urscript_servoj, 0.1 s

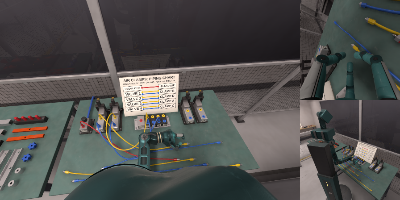R joints 34 -1 83 -93 -82 -82, 223 -363 55, -33 -71 -62, 26 56 -78, 25, tips 0 -21 153, 18 10 152, -18 10 152. Torso joints 770. Base. Head -34 51. Camera 93 -42 809, 52 -35 -78, -56 -83 0
servoj([0.5899, -0.0119, 1.4516, -1.6175, -1.4227, -1.4356])
rq_move(212)
set_thumb([0.000, -0.021, 0.153])
set_index([0.018, 0.010, 0.152])
set_middle([-0.018, 0.010, 0.152])
set_torso([0.770])
set_base([0.000, 0.000, 0.0000])
set_head([-0.5929, 0.8889])

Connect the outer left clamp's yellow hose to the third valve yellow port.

servoj([0.6605, -0.0301, 1.4194, -1.6462, -1.3436, -1.3754])
set_thumb([0.000, -0.021, 0.152])
set_index([0.018, 0.011, 0.152])
set_middle([-0.017, 0.010, 0.152])
set_base([0.000, 0.000, 0.0004])
